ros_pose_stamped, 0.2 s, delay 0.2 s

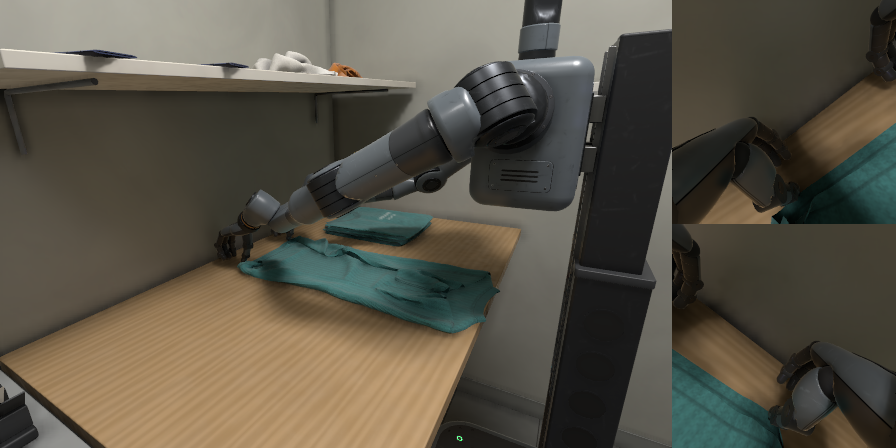R 778 -112 832, 17 0 -99, 99 -2 17, 32, tips 17 23 124, 26 71 125, 6 71 124, -15 71 121. L 785 97 829, 17 -1 -99, -99 3 -17, 32, tips 17 -23 123, 26 -70 125, 6 -71 124, -15 -71 121. Base. Camera -6 833 1251, 49 -82 -31, -86 -51 -3
right_pose: {position: {x: 0.7776, y: -0.1117, z: 0.8321}, orientation: {x: 0.713, y: 0.696, z: 0.061, w: 0.059}}
right_gripper: {position: 0.0317}
right_thumb: {thumb_x: 0.0169, thumb_y: 0.0228, thumb_z: 0.1236}
right_index: {index_x: 0.0257, index_y: 0.0708, index_z: 0.1248}
right_middle: {middle_x: 0.0056, middle_y: 0.0711, middle_z: 0.1242}
right_ring: {ring_x: -0.0147, ring_y: 0.0706, ring_z: 0.1211}
left_pose: {position: {x: 0.7851, y: 0.0967, z: 0.8290}, orientation: {x: -0.695, y: 0.714, z: -0.061, w: 0.057}}
left_gripper: {position: 0.0317}
left_thumb: {thumb_x: 0.0172, thumb_y: -0.0225, thumb_z: 0.1233}
left_index: {index_x: 0.0257, index_y: -0.0705, index_z: 0.1246}
left_middle: {middle_x: 0.0056, middle_y: -0.0711, middle_z: 0.1240}
left_ring: {ring_x: -0.0147, ring_y: -0.0710, ring_z: 0.1208}
base: {forward: 0.0000, left: 0.0000, turn_left: 0.000}

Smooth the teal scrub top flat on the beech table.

right_pose: {position: {x: 0.7667, y: -0.1117, z: 0.8624}, orientation: {x: 0.712, y: 0.695, z: 0.071, w: 0.071}}
right_gripper: {position: 0.0314}
right_thumb: {thumb_x: 0.0168, thumb_y: 0.0222, thumb_z: 0.1237}
right_index: {index_x: 0.0262, index_y: 0.0710, index_z: 0.1249}
right_middle: {middle_x: 0.0056, middle_y: 0.0711, middle_z: 0.1243}
right_ring: {ring_x: -0.0149, ring_y: 0.0706, ring_z: 0.1211}
left_pose: {position: {x: 0.7747, y: 0.0973, z: 0.8596}, orientation: {x: -0.694, y: 0.714, z: -0.070, w: 0.066}}
left_gripper: {position: 0.0319}
left_thumb: {thumb_x: 0.0170, thumb_y: -0.0225, thumb_z: 0.1232}
left_index: {index_x: 0.0259, index_y: -0.0713, index_z: 0.1245}
left_middle: {middle_x: 0.0056, middle_y: -0.0710, middle_z: 0.1240}
left_ring: {ring_x: -0.0148, ring_y: -0.0704, ring_z: 0.1207}
base: {forward: 0.0001, left: 0.0000, turn_left: 0.000}
